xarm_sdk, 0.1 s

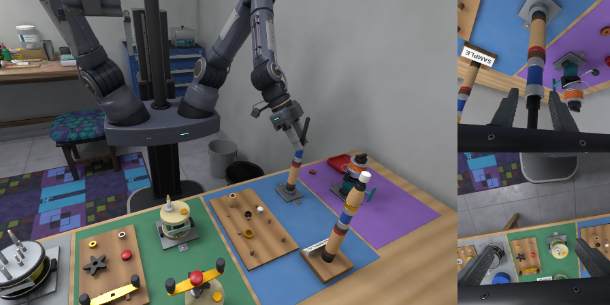R 364 -151 441, 0 0 -100, 0 100 0, 110. L 543 348 205, 52 38 -76, -59 81 0, 41. Base. Camera 1049 -100 583, -77 32 -56, 35 93 6
right.set_servo_cartesian([364.1, -150.5, 441.4, -179.9, -0.1, 180.0])
right.set_gripper_position(850)
left.set_servo_cartesian([542.6, 348.5, 205.0, -179.9, 40.2, -143.7])
left.set_gripper_position(314)
base.move(0.0, 0.0, 0.0)

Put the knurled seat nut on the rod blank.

right.set_servo_cartesian([364.0, -150.5, 441.4, -179.9, -0.1, 180.0])
left.set_servo_cartesian([533.7, 342.3, 207.2, -179.9, 40.3, -143.7])
base.move(-0.1, 0.0, 0.0)
